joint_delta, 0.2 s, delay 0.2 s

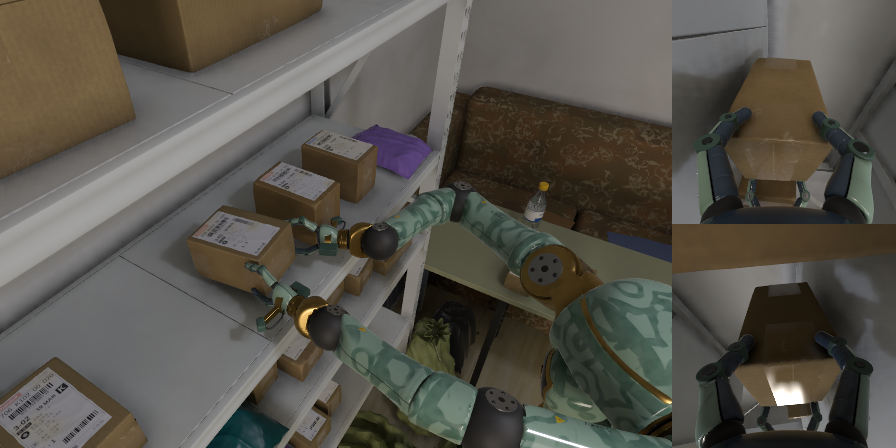R joints 44 82 -36 121 9 -61 -102, 455 -386 70, 91 -41 -9, -7 6 -100, 49, tips 0 -30 97, 0 30 97. L joints 99 -21 -106 39 -5 -6 -64, 531 -291 72, 61 -79 -6, 5 -4 100, 48, tips 0 28 96, 0 -31 96. Torso joints 558. Camera 513 251 640, -17 -74 -65, -97 23 0

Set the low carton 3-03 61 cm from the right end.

R463502484502447516550498t500499499i500497500 L440494557492431496470498t500501500i500504501
